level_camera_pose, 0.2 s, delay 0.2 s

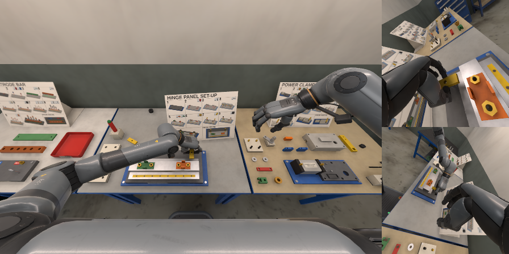R 285 384 293, -1 100 0, -98 -1 18, 38, tips 17 20 123, 26 74 125, 6 74 124, -15 73 121. L 5 638 320, 1 100 0, -98 1 -21, 9, tips 17 -28 108, 25 -63 109, 6 -45 63, -14 -43 57. Base. Head 0 52. Camera 715, 0 79 61, 100 0 0
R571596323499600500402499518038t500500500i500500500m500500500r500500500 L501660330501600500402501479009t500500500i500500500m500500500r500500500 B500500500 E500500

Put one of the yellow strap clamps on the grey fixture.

R571596323499600500402500518037i500501500 L501661330501600500402501479000t502490497i499512494
